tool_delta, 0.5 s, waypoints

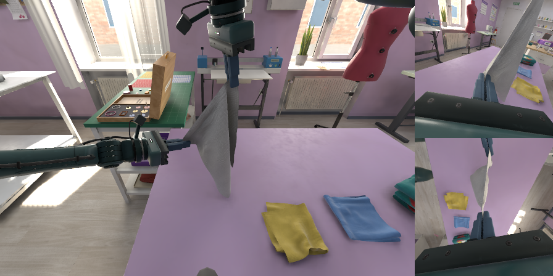R 61 125 409, 18 98 11, -37 -4 93, 2. L -68 323 426, 86 20 47, 48 3 -88, 2. Base. Head 0 35. Camera 1337, 0 58 81, 100 0 0

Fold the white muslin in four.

R490502512502508512498 L506487484479492503499 B500500500
